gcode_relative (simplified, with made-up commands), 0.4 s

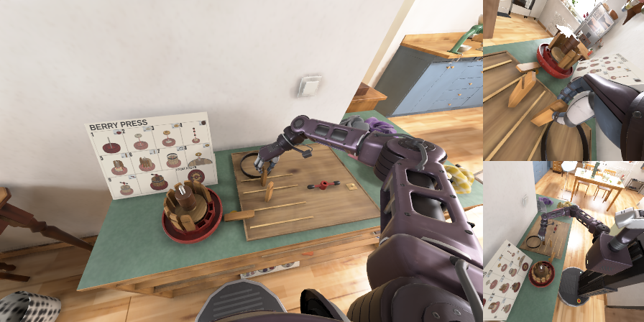R 499 -178 911, -1 12 -99, -6 99 12, 22, tips 13 22 104, 20 57 105, 5 57 105, -8 34 55, -18 33 50. Base. Camera 129 -18 1386, 67 -13 -74, -19 -98 0

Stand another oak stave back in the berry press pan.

G91 G1 X0.0 Y0.0 Z0.0 A0.0 B0.0 C0.0 S9.7
M100 (thumb) -0.1 6.2 0.0
M100 (index) 0.1 -7.8 0.1
M100 (middle) -0.4 -7.0 -0.1
